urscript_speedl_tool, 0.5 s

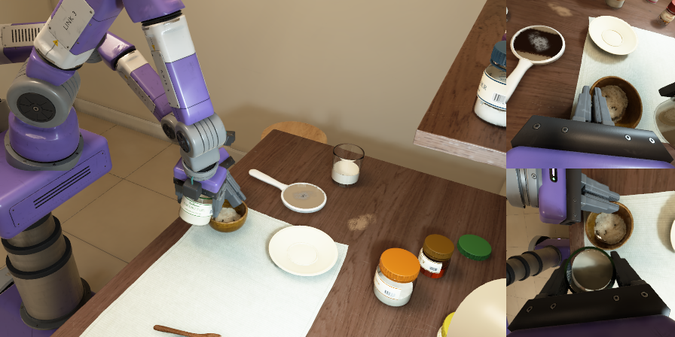R -105 619 751, -8 95 30, 93 18 -32, 72. L -27 677 835, 60 69 -40, -51 -5 -86, 8. Camera 717, 1 57 82, 100 -2 0

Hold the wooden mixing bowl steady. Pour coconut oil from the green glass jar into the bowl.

speedl(in_tool([0.005, 0.011, 0.021, 0.29, -0.60, 0.18]), a=5) # right
rq_move(88) # right
speedl(in_tool([0.000, 0.000, 0.000, 0.00, 0.00, 0.00]), a=5) # left
rq_move(254) # left
